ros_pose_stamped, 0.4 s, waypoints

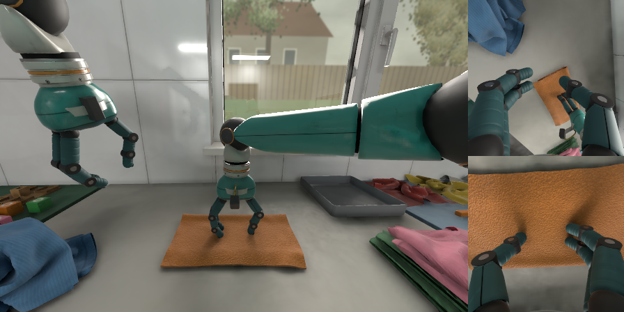R 532 -4 804, -1 1 -100, 0 100 1, 59, tips 0 -39 146, 12 37 147, -12 37 147. L 478 229 981, 31 0 -95, 86 -42 28, 39, tips 0 29 146, 12 -28 147, -12 -28 147. Base. Head 0 15. Camera 201 0 1080, 97 0 -26, 0 -100 0
right_pose: {position: {x: 0.5315, y: -0.0039, z: 0.8040}, orientation: {x: 0.001, y: -1.000, z: -0.004, w: 0.004}}
right_gripper: {position: 0.0588}
right_thumb: {thumb_x: 0.0000, thumb_y: -0.0386, thumb_z: 0.1456}
right_index: {index_x: 0.0115, index_y: 0.0373, index_z: 0.1467}
right_middle: {middle_x: -0.0115, middle_y: 0.0373, middle_z: 0.1467}
left_pose: {position: {x: 0.4782, y: 0.2286, z: 0.9811}, orientation: {x: 0.832, y: 0.532, z: 0.131, w: 0.082}}
left_gripper: {position: 0.0392}
left_thumb: {thumb_x: 0.0000, thumb_y: 0.0287, thumb_z: 0.1455}
left_index: {index_x: 0.0115, index_y: -0.0275, index_z: 0.1467}
left_middle: {middle_x: -0.0115, middle_y: -0.0278, middle_z: 0.1471}
base: {forward: 0.0000, left: 0.0000, turn_left: 0.000}
head: {pan: 0.000, tilt: 0.262}

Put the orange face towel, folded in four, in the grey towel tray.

right_pose: {position: {x: 0.5316, y: -0.0045, z: 0.7973}, orientation: {x: 0.000, y: -1.000, z: -0.005, w: 0.003}}
right_gripper: {position: 0.0595}
right_thumb: {thumb_x: 0.0000, thumb_y: -0.0381, thumb_z: 0.1456}
right_index: {index_x: 0.0115, index_y: 0.0361, index_z: 0.1466}
right_middle: {middle_x: -0.0115, middle_y: 0.0376, middle_z: 0.1467}
left_gripper: {position: 0.0390}
left_thumb: {thumb_x: 0.0000, thumb_y: 0.0288, thumb_z: 0.1455}
left_index: {index_x: 0.0115, index_y: -0.0272, index_z: 0.1467}
left_middle: {middle_x: -0.0115, middle_y: -0.0275, middle_z: 0.1470}
base: {forward: -0.0001, left: 0.0002, turn_left: 0.000}
head: {pan: 0.002, tilt: 0.262}
